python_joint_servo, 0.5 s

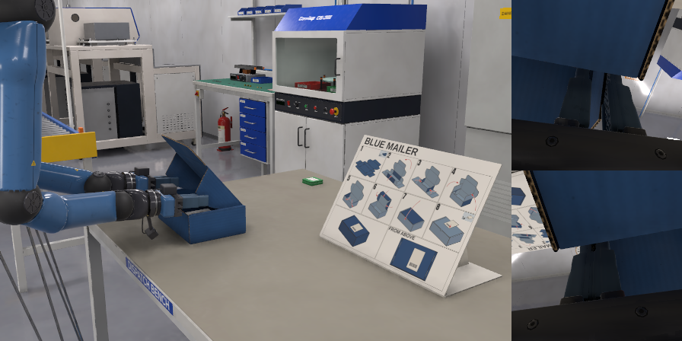R joints -37 -17 96 -97 -39 104, 487 -86 911, 100 -3 -9, 4 100 3, 2. L joints -26 -21 99 -102 -28 109, 486 135 911, 99 4 -10, -4 100 -4, 17. Torso joints 726. Base. Camera -67 -1380 1342, 47 85 -24, 87 -49 -1
right.servo_j([-0.639, -0.304, 1.668, -1.688, -0.675, 1.820])
right.gripper.move(0.002)
left.servo_j([-0.447, -0.372, 1.722, -1.783, -0.493, 1.897])
left.gripper.move(0.017)
torso.move(0.726)
base.move(0.000, 0.000, 0.000)

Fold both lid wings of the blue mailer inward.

right.servo_j([-0.642, -0.305, 1.666, -1.694, -0.681, 1.830])
right.gripper.move(0.000)
left.servo_j([-0.517, -0.450, 1.773, -1.803, -0.569, 1.933])
left.gripper.move(0.016)
